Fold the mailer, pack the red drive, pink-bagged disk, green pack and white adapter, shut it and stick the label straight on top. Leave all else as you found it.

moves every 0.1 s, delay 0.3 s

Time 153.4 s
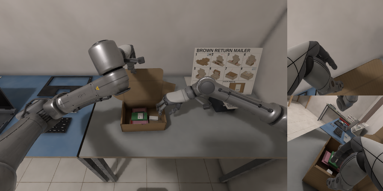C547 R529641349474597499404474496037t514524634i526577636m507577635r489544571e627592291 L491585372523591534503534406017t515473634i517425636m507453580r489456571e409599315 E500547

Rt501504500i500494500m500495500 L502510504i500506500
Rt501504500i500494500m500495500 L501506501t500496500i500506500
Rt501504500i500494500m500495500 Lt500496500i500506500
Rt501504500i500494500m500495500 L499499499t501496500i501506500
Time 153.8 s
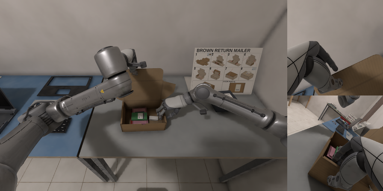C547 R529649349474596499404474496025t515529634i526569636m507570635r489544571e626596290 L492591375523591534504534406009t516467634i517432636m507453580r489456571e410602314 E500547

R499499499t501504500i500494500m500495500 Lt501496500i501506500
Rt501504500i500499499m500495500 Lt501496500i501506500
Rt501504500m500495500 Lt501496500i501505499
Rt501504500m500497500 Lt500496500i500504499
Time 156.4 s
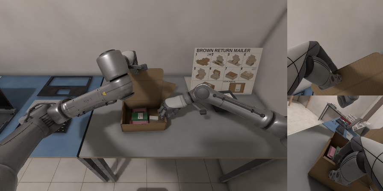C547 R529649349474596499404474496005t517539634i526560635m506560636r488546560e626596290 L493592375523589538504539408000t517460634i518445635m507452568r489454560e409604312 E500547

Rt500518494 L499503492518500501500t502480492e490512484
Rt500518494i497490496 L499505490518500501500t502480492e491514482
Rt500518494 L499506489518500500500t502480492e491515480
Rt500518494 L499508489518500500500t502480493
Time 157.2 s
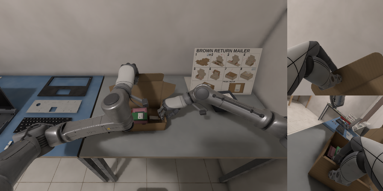C547 R529649349474596499404474496005t517539634i525560635m506560636r488546560e625596291 L493594368521559578503580439000t517460634i518445636m507452568r489454560e402617297 E500547

Rt499518494 L499526493511501500500t501482493e494508486
Rt499518494 L500527497508501500500t501483493e496506489
Rt499518493 L499527500507500501500t501483493e498504493
Rt499518493i499491496 L499521501505500501500t501482493
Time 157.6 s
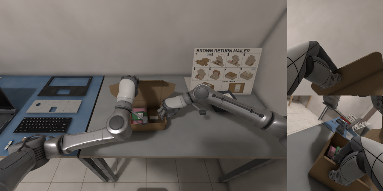C547 R529649349474596499404474496005t517539634i525560635m506560636r488546560e625596291 L493600363520539590502592460000t517457634i518444636m507452568r489454560e399622289 E500547

Rt498518493 L499512502t501481492
Rt498518494 Lt502481492
Rt498518494i498491497 Lt502481492
Rt498518494 Lt502480492
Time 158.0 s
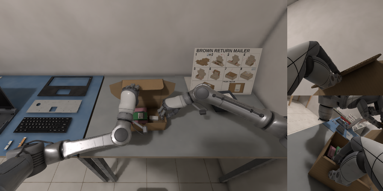C547 R529649349474596499404474496005t517539634i526560635m506560636r488546560e625596291 L493609363521529593501595470000t517459634i518445636m507452568r489454560e398623287 E500547

Rt498518494 L499502501500500500500t501490497i502510497
Rt498518494 L499502501501500500500t500499500i500501500
Rt498518493 L499503500501500500500t500501500i500499500
Rt498518493 L499506498
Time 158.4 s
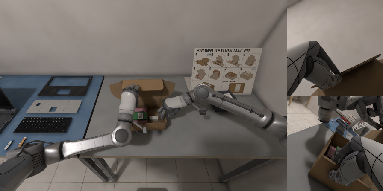C547 R529649349474596499404474496005t517539634i526560635m506560636r488546560e625596291 L493609363521528594501596471000t517460634i518444636m507452568r489454560e398623287 E500547

Rt498518493 L499509497t500500499i500499500
Rt497517494 L499510497t500500499i500498500
Rt497517494 L499510496t500503499i499492500m500500501r500500501
Rt497517494 L499511496t499507499i499489497m500501506r500502505
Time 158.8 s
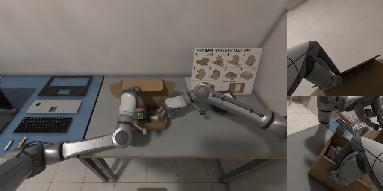C547 R529649349474596499404474496005t517539634i526560635m506560636r488546560e626596291 L493611362521526594501596473000t516462634i518443636m507452568r489454560e398623286 E500547

Rt497517494 L499512497t498511500i498482497m500503506r500503507
Rt497517494 L499512498t498511501i498480496m500501507r500503507
Rt497517494 L499511499t499508501i499482497r500501506
Rt497517494 L499510501m500499506r500500504
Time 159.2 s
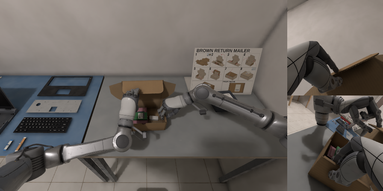C547 R529649349474596499404474496005t517539634i526560635m506560636r488546560e625596291 L493615360521527594501596473012t515469634i517428635m507453572r489456564e398625284 E500547

Rt497517494 L499510503t500501500i500498500
Rt496517494 L499509504t500499500i500505501r500500501
Rt496517494 L499508504i500510502r500500501
Rt496517494 L499507505i500514502
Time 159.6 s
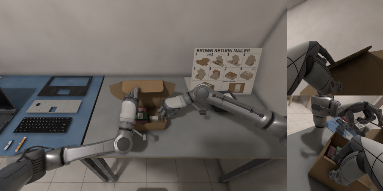C547 R529649349474596499404474496005t517539634i526560635m506560636r488546560e625596291 L493620360521527594501596473030t514477634i516407632m507453579r489457570e399626283 E500547

Rt496517494 L499505504i500515502
Rt496517494 Li501515501e501498504
Rt496517494 L499493497i501515500
Rt496517494 L499479491i501514499
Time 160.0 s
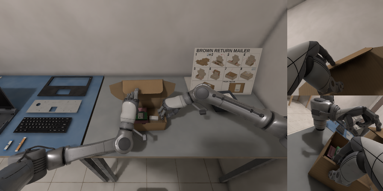C547 R529649349474596499404474496005t517539634i526560635m506560636r488546560e626596291 L493622362521527594501596473026t514476634i515414635m507453580r489457571e400626283 E500547

Rt496517493 L500468488i501511499
Rt496517493 L500463489e498496504
Rt496517494 L500463488i501503499e499496505
Rt495517494 L500464485i500500499e501498504
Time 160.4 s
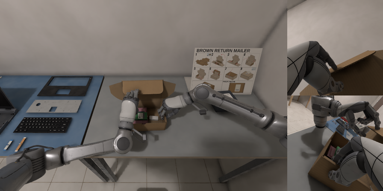C547 R529649349474596499404474496005t517539634i526560635m506560636r488546560e626596291 L493614359521527594501596472019t514475634i516428635m507453580r489457571e398625283 E500547

Rt495517494 L500473487i499495501e502499503
Rt495517494 L500487494i499493501
Rt495517494 L500496498
Rt495517494
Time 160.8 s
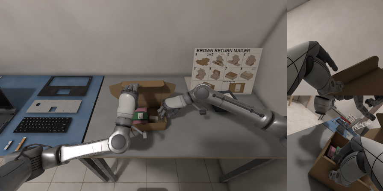C547 R529649349474596499404474496005t517539633i526560635m506560635r488546560e626596291 L494600353521528594501596472018t514475634i517429635m507453580r489457571e398624285 E500547

Rt495517494
Rt495517494
Rt495517494
Rt495517494 L500500500
Rt494517494
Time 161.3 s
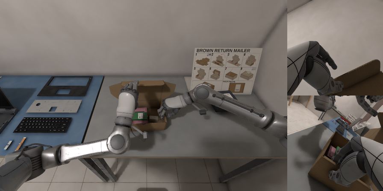C547 R529649349474596499404474496005t517539633i526560635m506560635r488546560e626596291 L494599353521527594501596472021t514475634i516424635m507453580r489457571e398624285 E500547

Rt494517494
Rt494517494
Rt494517494
Rt495513496i499493498m500492497 L497500499501501501500
R500501499t498504499i500498499m500497499 L486500498505507508500
R499500500t500499500i500501500m499500500 L474500498509514515500
R499500500500500500500m499500500 L467500498510517518500e435439501
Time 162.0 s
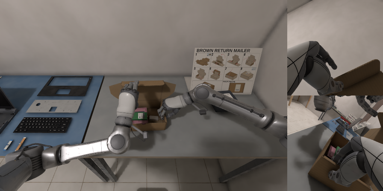C547 R529649349474596499404474496005t517539633i526560635m507560636r488546560e626596291 L493600353521527594500596473021t514475634i516424635m507453580r489457571e397624285 E500547

R499498499t500499500i499501500m500501500 L467500498511518518500e441431501
R500493499t500499500 L468500498511518518500e451429499
R500485499t500498500i500503500m500503499 L468500499511518519500e460428499
R500474499t499493500i500508500m500508499r500499503 L468500499510518520500
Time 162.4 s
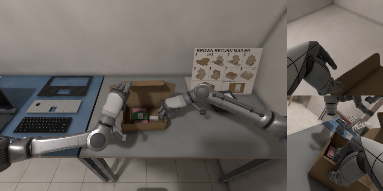C547 R529649349474596499404474496009t516537634i526562635m506561636r488546560e626596291 L482599352537519591472596491021t514475634i516424635m507453580r489457571e373601284 E500547

R502467499502499501500t498490500i500511500m500512500r500499505 L468500499510518520500
R512471501508493504500t498489500i500512500m500512500r500499507 L468499499510518519500
R523480502515486506500t499494500r501499506 L468499499510518519500
R528485503518484508500r501499505 L469499500510518520500
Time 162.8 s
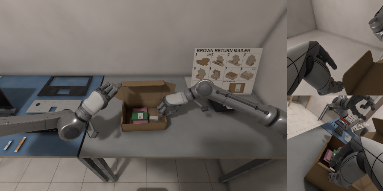C547 R530638349473596501404473495022t515530634i525569635m506569635r489546562e628591291 L469600351554518582447583517021t514475634i516424635m507453580r489457571e358571283 E500547

R529486503519484508500i500501500r501498504 L470499501510518520500e502450506
R529485504519483508500r500499503 L472500502510517520500e508451513
R529486504519483508500m501500500 L476502506510517520500e513456518
R528486505519483507500 L487507514510518520500e523465532
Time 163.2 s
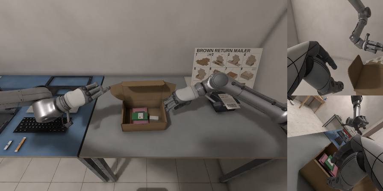C547 R540630351461590518411469467036t514524634i526577635m506576635r490544570e634589285 L456599351569523569435561545021t514475634i516424635m507453580r489457571e356548283 E500547

R525487507518483507500 L498512522510518520500e533472544
R514486514518484508500 L503515526510517520500e541473548
R503485521519484508500 L504515526510517520500e547474548
R497485523519483507500 L504515525510517520500e552475545
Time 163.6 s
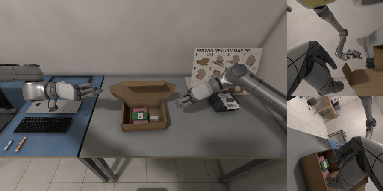C547 R551623355445578531427474437036t514524634i526577635m507576635r489544571e636590282 L449603356577533554437532570021t514475634i516424635m507453580r489457571e365533295 E500547

R496484524519484507500 L504513523510516519500e554477540
R496483524519484507500 L502507514507510512500e537487525
R496485521517485507500 Le515496510
R496490512511491504500
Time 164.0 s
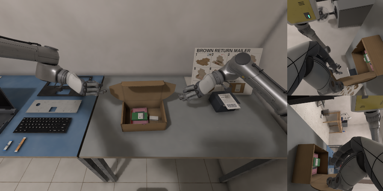C547 R550616364429560535448488415036t514524634i526577635m507576635r489544571e629592290 L451611366578548540452504588021t514475634i516424635m507453580r489457571e385523313 E500547

R497496503 L499499498500500501500
hold
hold
R501499499500500500500
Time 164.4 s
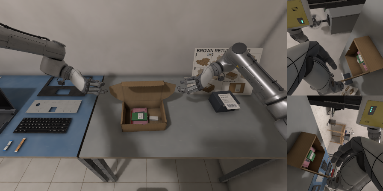C547 R549612371420550533462500408036t514524634i526577635m507576635r489544571e623592297 L451612367577550539455500589021t514475634i516424635m507453580r489457571e389521315 E500547

R500499499
R496502501t500503500i500497500m500496500 L503502500t501495500i500503500
R489506503t501504500i500495500m500495500 L510506503t501493500i500505500e514504510
R485508505t501504500i500495500m500495500 L515509506e522506516
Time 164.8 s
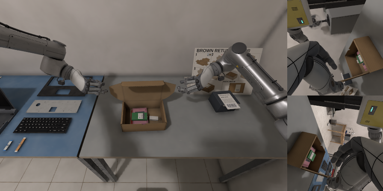C547 R549612371420550533462500408036t514524634i526577635m507576635r489544571e623592297 L451612367577550539455500589021t514475634i516424635m507453580r489457571e389521315 E500547

R485509505t501504500i500495500m500495500 L517509507t501495500i500505500e524506516
R485509505i500495500m500495500 L516509506t501496500i500505500e521508514
R484509504t500503500i500495500m500495500 L515509505t500500499i500505500
R487506503t501503500i500495500m500495500 L512506503t500502500i500505500
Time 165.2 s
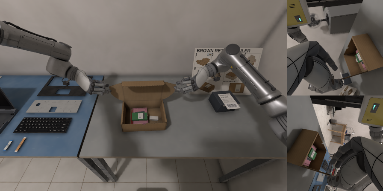C547 R544615373420550533462500408026t515529634i526571635m507570635r489544571e619594299 L457615370577550539455500589012t515469635i516429635m507453580r489457571e396522320 E500547

Rt501504500i500495500m500495500 L505502501i501505500
Ri500495500m500495500 Li501505500
R500499498t501504500i500495500m500495500 Li501505500
Rt501504500i500495500m500495500 Li500505500
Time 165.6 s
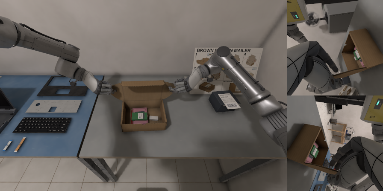C547 R538618375420550533462500408016t516532634i526565636m507564635r489544571e615595301 L462618372577550539455500589009t515469634i517435636m507453580r489457571e401524323 E500547

Ri500494500m500494500 Li500505500
Rt501504501i500494500 Li500505500
Rt500504499i499498499m499497498 Lt501494499i501504499
Rt501515495i498494497m499493496r500500498 Lt501484496i502512495m500500498r500499498
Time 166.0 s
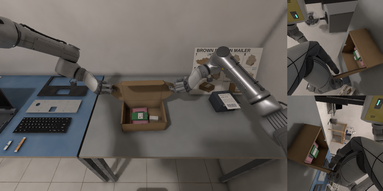C547 R538618375420550533462500408006t516536634i526559636m507558636r489544571e615595301 L462618372577550539455500589006t515469634i517441636m507453580r489457571e400524323 E500547

Rt502524490i497491495m498488493r500500497 Lt500496500i500501500m500500501r500499500
Rt502525489i498489495m499486492r500500497 Li500500501m500500501
Rt502524490i498488495m499485492r500500497 Lt500490497i502511495m500500499r500500499
Rt502524490r500500497 Lt502478491i504521489m500500496r500500497
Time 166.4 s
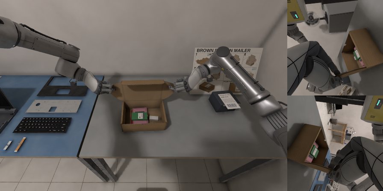C547 R538618375420550533462500408000t517540633i525555634m507558636r489544570e615595301 L462618372577550539455500589000t516463634i518446635m507453579r489456570e400524323 E500547

Rt502524490i496489495r500500497 Lt503474489i505524487
Rt502525489i496490495r500500497 Lt502476490m500500497r500500497
Rt502525489r500501497 Lt502476490i504524488m500500497r500500497
Rt502525489r500501497 Lt502476490i505524488m500500497r500500497
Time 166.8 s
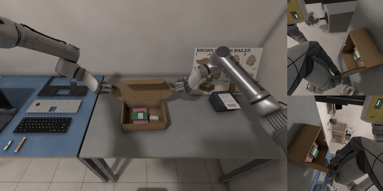C547 R538618375420550533462500408000t517540633i526554634m510556635r489544566e615595302 L462618372577550539455500589000t517462633i519448634m507453577r489456568e401524323 E500547

R500500498500501500500t502524490r500501497 L500499498500499500500t502476490m500500497r500500497
R499500494500508500500t502524490r500501498 L501500494500492500500t502476490m500500497r500499497
R498500489500515500500t502525490 L503500489500485500500t502475490m500500497r500499497
R497500485501519500500t502525490r500502499e523508470 L504500485501482500500t502475490m500500497r500499497
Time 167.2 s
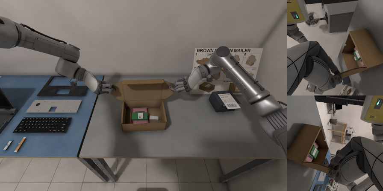C547 R538618375420550533462500408000t517540633i526554634m509556635r489545562e615595301 L462618372577550539455500589000t517462633i519448634m507453573r489456565e400524323 E500547

R496501484501520500500t503525490e522508468 L505500485501481500500t502475490m500500497r500499498
R494501484501519501500t503525489i497491496e518509469 L507501485500480500500t502475490m500499498
R493502484501519501500t503525489 L509501485501480499500t502475490m500499498r500499499
R490502484501520501500t503525489 L511501486501481499500t503475490m500499499
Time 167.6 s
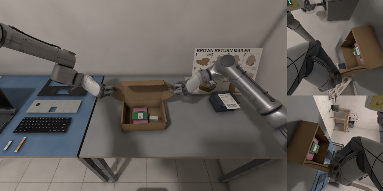C547 R537619371431550553439501420000t517540634i525553634m509556635r489547560e625599289 L463619368565550558434500575000t517462633i519448634m507453569r489454561e392520317 E500547

R488502485501520502500t503525489 L513501487501482499500t502475490
R486503486501519502500t503525489 L516501487501482498500t502475489
R484503486502518502500t503524490 L517502488502482498500t502475489
R485502488502515502500t503524489 L514502491502485499500t502475490e467563477
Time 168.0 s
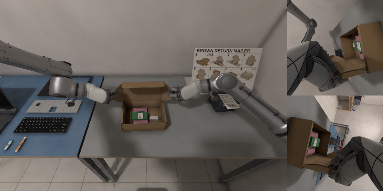C547 R535619366449549571419501441000t517541633i525554634m509555635r489547560e631602277 L467619363545549575414499552000t517462633i519449634m507452568r489454560e381524310 E500547

R487502491502512502500t503524489i498490495 L510500492502489498500t502476490e480552483
R488502494502511501500t502524490 L511500494503491498500t502476490e495532496
R490504492503510501500t502523490i497489495 L511503494504491498500t502476490e505519506
R492508488505509502500t502523490 L510508490506491499500t502476490e510516511
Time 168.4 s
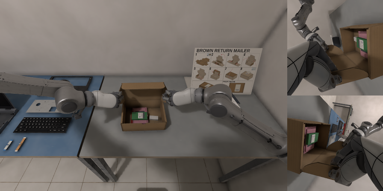C547 R530620362466546582408500461000t517541633i525555635m509555634r489547560e627612269 L472620359527548584405500531000t517461633i519448634m507452568r489454560e368547301 E500547

R494512485507508503500t502523490 L508512486508492499500t502477490i505524487e510518511
R497516483509504503500t502523490i497487494 L504516484510496498500t502477491e507526505
R498519482510501502500t502523490 L502520483511499498500t502477491e504532500
R500522483510501503500t502523491 L501522484512500498500t502477491e504533499
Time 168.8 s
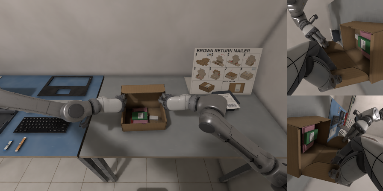C547 R527623358476540589403500474000t517542633i525555635m509554634r489547560e616626259 L475622355517541590402500518000t517461633i518448634m507452568r489454560e370553304 E500547

R501523486510500503500t502523491 L500524487511500498500t502477491
R501525488510500502500t502523491i497488495 L500525489510500498500t502477491
R501525490508500502500t502524490 L500525491509499498500t502477491
R501526492506500502500t503524490 L500526492507500499500t501478491e509526500
